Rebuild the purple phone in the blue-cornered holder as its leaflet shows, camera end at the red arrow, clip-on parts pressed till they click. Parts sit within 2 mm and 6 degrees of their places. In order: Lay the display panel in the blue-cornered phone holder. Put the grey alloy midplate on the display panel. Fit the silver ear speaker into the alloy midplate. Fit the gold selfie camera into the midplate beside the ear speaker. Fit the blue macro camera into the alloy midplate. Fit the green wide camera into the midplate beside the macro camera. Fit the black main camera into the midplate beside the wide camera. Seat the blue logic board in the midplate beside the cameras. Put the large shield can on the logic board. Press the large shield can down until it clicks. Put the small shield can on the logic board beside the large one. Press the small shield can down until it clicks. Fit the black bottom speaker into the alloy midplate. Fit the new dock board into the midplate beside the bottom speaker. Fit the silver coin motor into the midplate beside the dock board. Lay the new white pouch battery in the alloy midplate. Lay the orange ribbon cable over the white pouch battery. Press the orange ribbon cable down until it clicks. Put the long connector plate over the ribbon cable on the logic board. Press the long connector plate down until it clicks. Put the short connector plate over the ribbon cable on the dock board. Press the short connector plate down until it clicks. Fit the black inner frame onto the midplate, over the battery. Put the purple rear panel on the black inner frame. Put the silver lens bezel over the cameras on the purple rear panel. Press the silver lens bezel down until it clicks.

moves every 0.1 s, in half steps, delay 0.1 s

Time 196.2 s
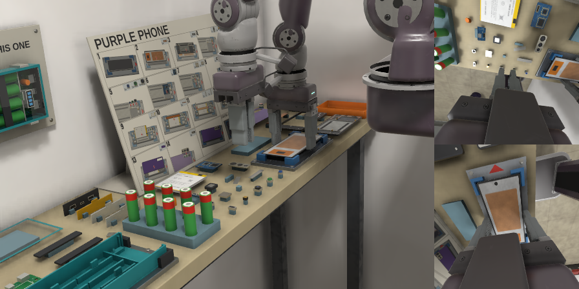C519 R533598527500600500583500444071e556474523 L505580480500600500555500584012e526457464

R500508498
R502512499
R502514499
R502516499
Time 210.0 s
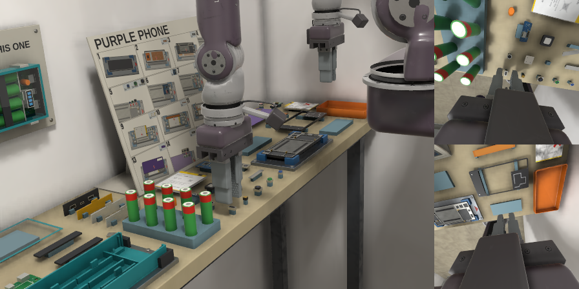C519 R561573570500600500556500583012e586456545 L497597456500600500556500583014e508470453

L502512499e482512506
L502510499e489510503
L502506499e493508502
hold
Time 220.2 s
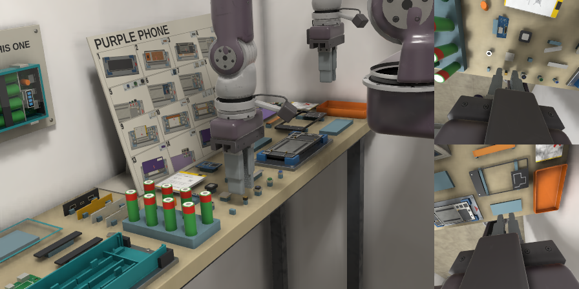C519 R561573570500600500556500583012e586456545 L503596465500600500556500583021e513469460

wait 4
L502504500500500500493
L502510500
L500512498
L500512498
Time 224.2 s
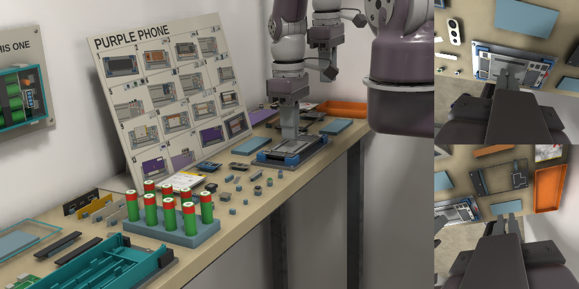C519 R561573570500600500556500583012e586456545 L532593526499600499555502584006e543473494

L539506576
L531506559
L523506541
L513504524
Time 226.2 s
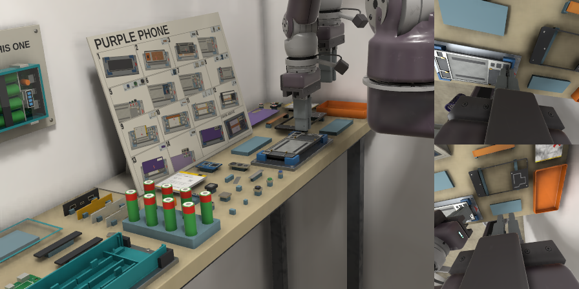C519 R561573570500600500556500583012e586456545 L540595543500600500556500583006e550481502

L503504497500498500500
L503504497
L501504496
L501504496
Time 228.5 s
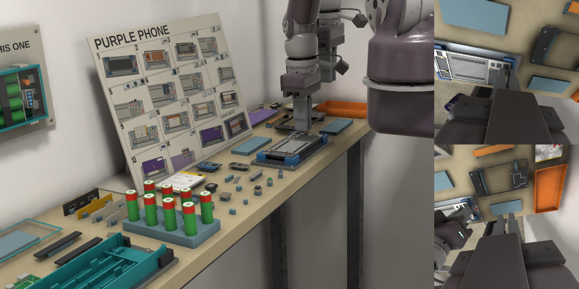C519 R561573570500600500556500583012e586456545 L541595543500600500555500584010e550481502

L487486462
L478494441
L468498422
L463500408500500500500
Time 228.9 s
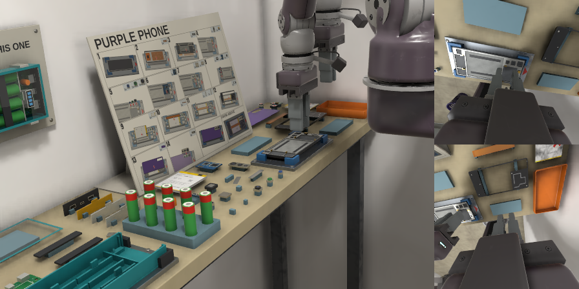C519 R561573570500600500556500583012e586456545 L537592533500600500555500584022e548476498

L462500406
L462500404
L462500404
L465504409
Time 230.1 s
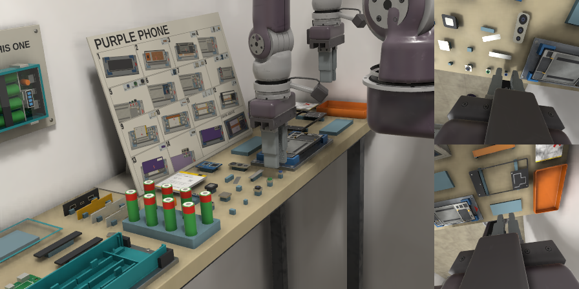C519 R561573570500600500556500583012e586456545 L520596493500600500555500583022e529470481

hold
hold
hold
hold
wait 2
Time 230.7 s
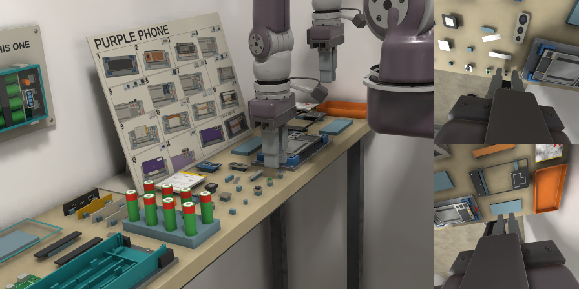C519 R561573570500600500556500583012e586456545 L520596493500600500555500583022e529470481

hold
hold
R501498496
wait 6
L500506498500500500493
L500512498
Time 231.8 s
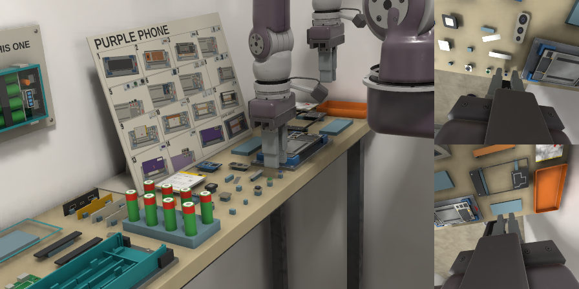C519 R561573570500600500556500583012e586456545 L520596493500600500555500583022e529470481

L500514498
L502514499
L502510499
L500504498
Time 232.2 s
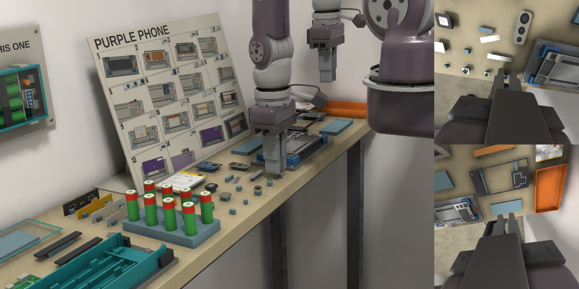C519 R561573570500600500556500583012e586456545 L520599493500600500555500583015e528472483

hold
L500500498
L502500499500502500491
hold
L500498498500500500500
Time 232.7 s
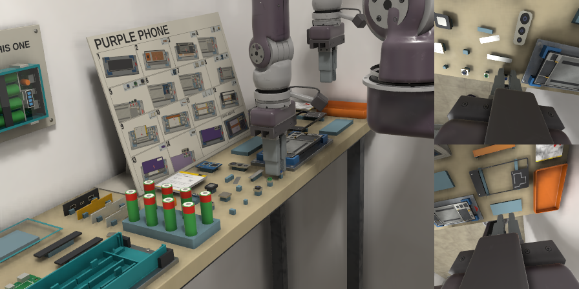C519 R561573570500600500556500583012e586456545 L520600493500600500555500583007e528473483

hold
L500498498500500500497
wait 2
L500492498
L502482499
L502472499
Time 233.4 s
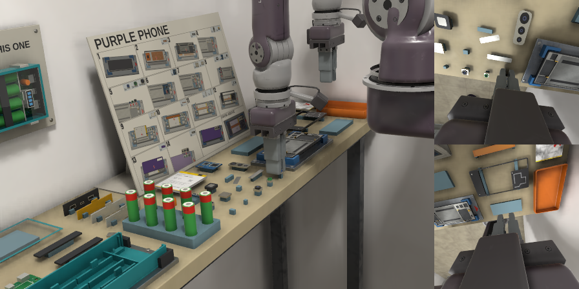C519 R561573570500600500556500583012e586456545 L520600493500600500556500583007e528473483

L503468505
L506476518
L509486537
L516494560
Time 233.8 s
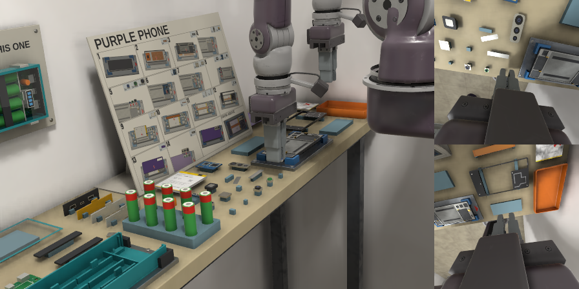C519 R561573570500600500556500583012e586456545 L520594494500600500556500583007e531468481

L520498577
L523500582
L524498586
L524498586
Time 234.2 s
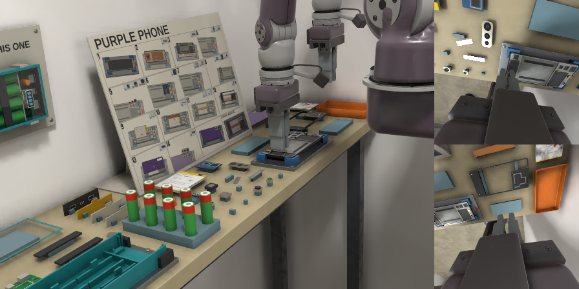C519 R561573570500600500556500583012e586456544 L524593511499600499556501583007e537470488

L522498584
L521502580
L519506571502500499500
L515506555
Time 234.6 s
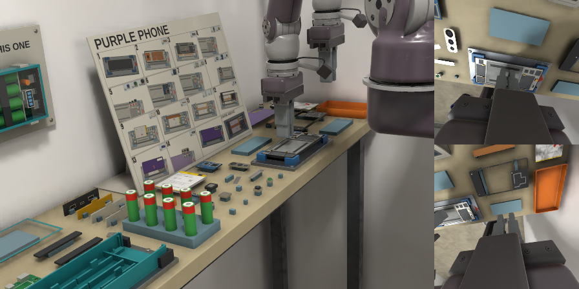C519 R561573570500600500556500583012e586456544 L529594529499600499555501583007e542476496

L509506537
L505504522
L504500509
hold
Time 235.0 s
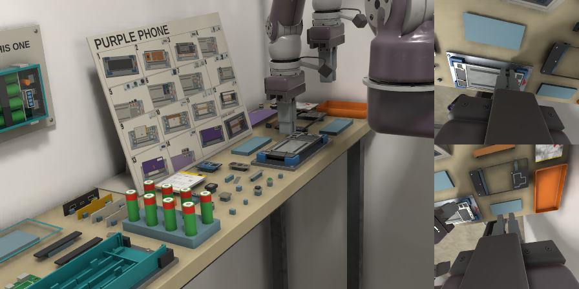C519 R561573570500600500556500583012e586456544 L531595539500600499555501583007e544480500

hold
hold
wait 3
L500502498
L501504496
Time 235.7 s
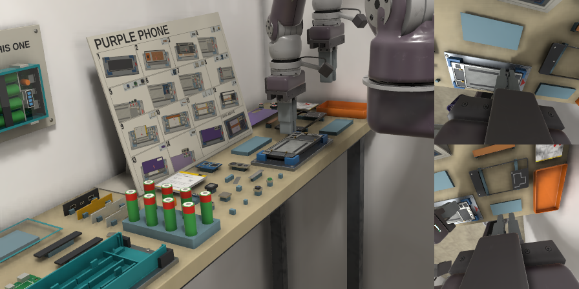C519 R561573570500600500556500583012e586456544 L532595539500600500555500583007e544480500

L501504496
L501504496
L500504498
L500504498
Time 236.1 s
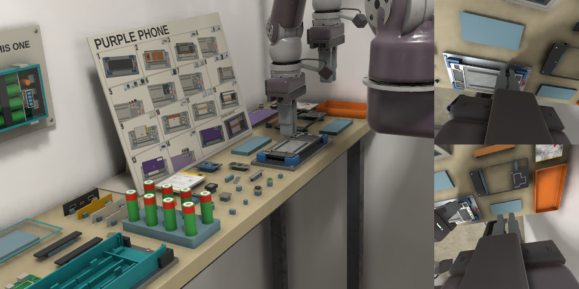C519 R561573570500600500556500583012e586456544 L532597539500600500555500583007e544481500

L500502498
L498500500
hold
L498500500
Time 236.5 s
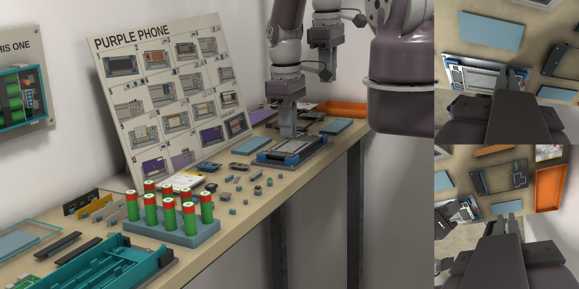C519 R561573570500600500556500583012e586456544 L531598539500600500555500583007e544482501

L500500498
L501498496
hold
hold
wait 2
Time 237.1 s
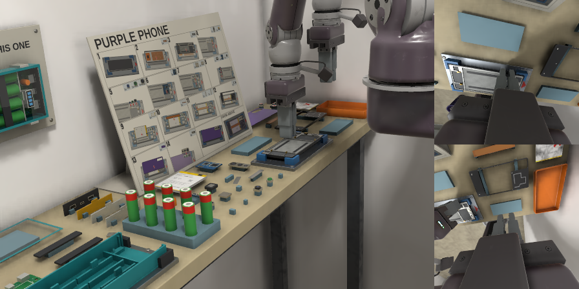C519 R561573570500600500556500583012e586456545 L531598539500600500555500583007e544482501

hold
L500498498500500500504
hold
L500496498
L501488496
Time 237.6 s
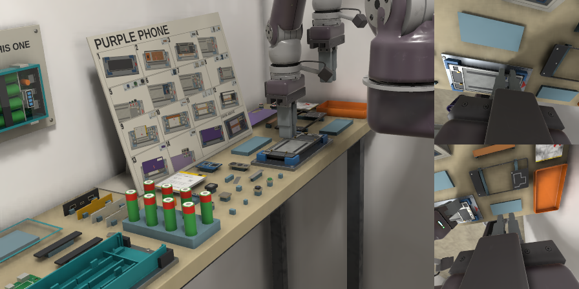C519 R561573570500600500556500583012e586456544 L531598539500600500555500583011e544482501

L501480496
L501474496500504500500
L499478489500514500512
L495486478500526500500
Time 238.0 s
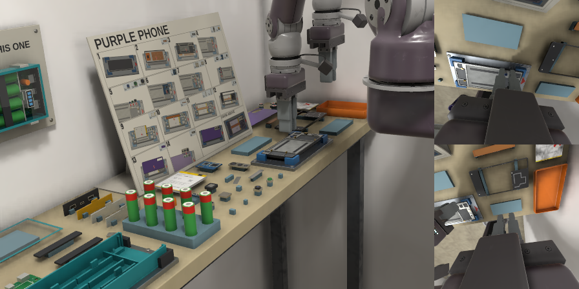C519 R561573570500600500556500583012e586456544 L531594539500600500556500583011e544479499

L492494467500532500500
L490498456500536500500
L488498450500536500500
L486498447500536500500
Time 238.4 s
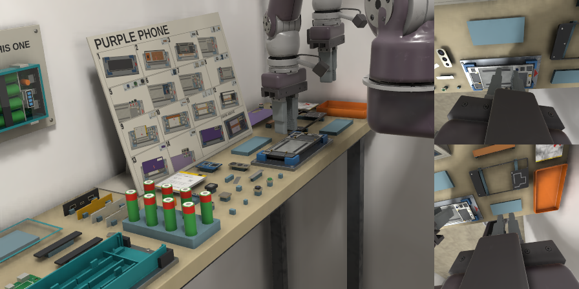C519 R561573570500600500556500583012e586456545 L529592532500600500576500565023e543476496

L486500447500536502500
L488500448500536502500
L488498448500536500500
L486498447500536500500
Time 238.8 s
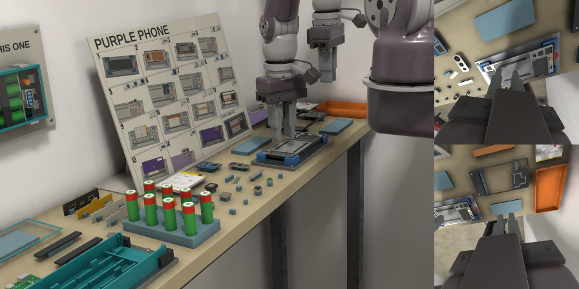C519 R561573570500600500556500583012e586456545 L527592520500600501591500541023e540472491

L486498447498536501500
L489500446498536501500
L489500446500536500500
L486498449500536500500
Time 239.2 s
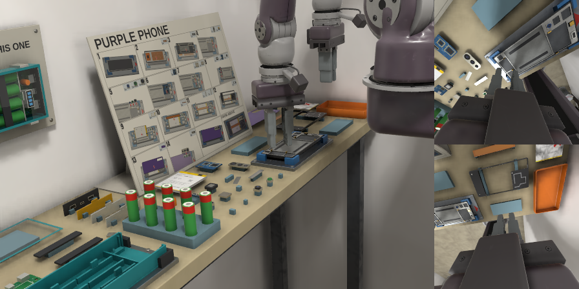C519 R561573570500600500556500583012e586456545 L524592509500600500599500514023e537469487

L486498447500536502500
L488498450500536502500
L488500448498536501500
L488500448498536501500
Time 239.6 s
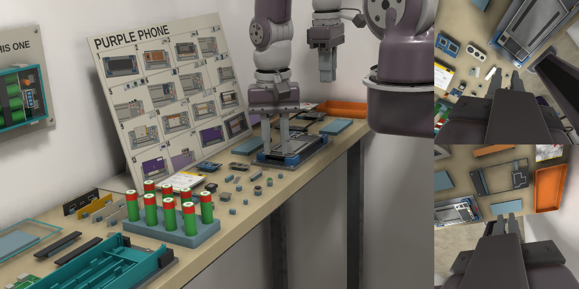C519 R561573570500600500556500583012e586456545 L521592499500600501599500489023e533467481

L488506450500536500500
L489510454500536500500
L489514462500534502500
L493514469498532501500
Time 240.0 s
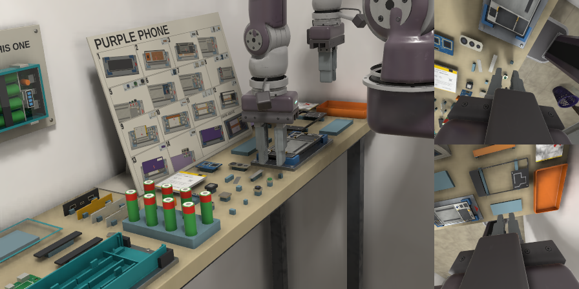C519 R561573570500600500556500583012e586456545 L518594488500600501591500459023e529467477

L497510479498526500500
L499506489500516500500
hold
hold
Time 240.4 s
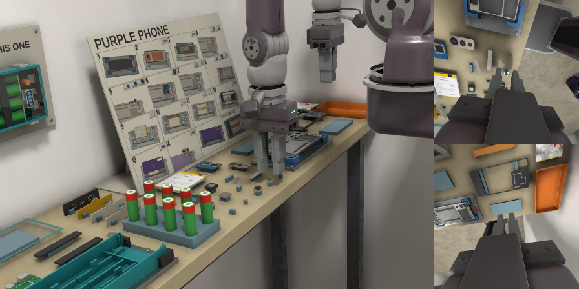C519 R561573570500600500556500583012e586456545 L517596484500600500583500445023e525469476

hold
hold
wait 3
L500504498500502500493
L500508498
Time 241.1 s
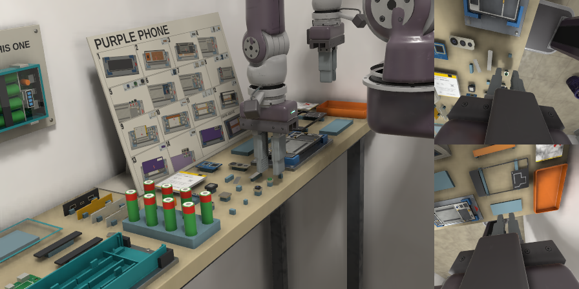C519 R561573570500600500556500583012e586456545 L517596484500600500584500445023e525469476

L500510498
L500510498
L500508498
Re500500502 L502504499e503506497
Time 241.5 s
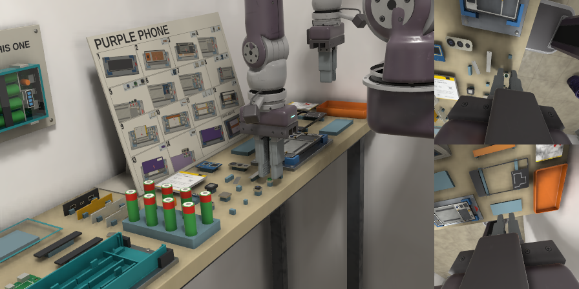C519 R561573570500600500556500583012e586456545 L517599484500600500583500444016e524471477

Le501504496
hold
hold
hold
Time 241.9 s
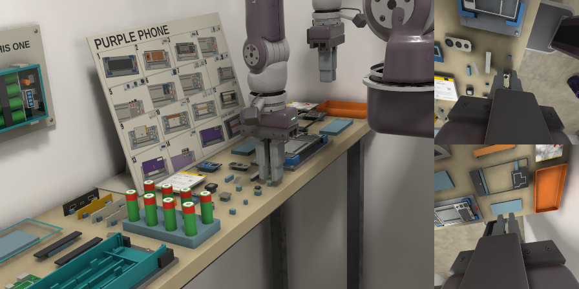C519 R561573570500600500556500583012e585455545 L517599484500600500583500444016e525472477

L500500498500500500484
hold
hold
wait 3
Re500500498 L500490498e492490508
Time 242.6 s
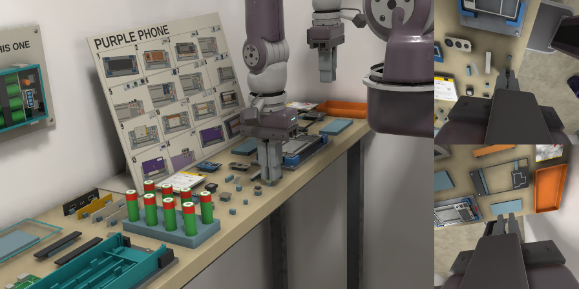C519 R561573570500600500556500583012e585456545 L517600484500600500583500444007e524472477

L500482498
L502474500
L503468505
L510476519
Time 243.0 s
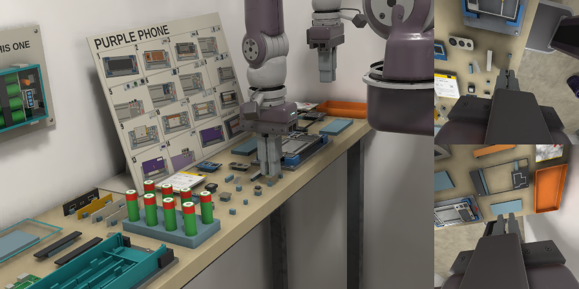C519 R560573570500600500556500583012e585456545 L517597484500600500583500444007e525469477

L517488537
L522494561
R500500500 L526498579
L532500586502500499500
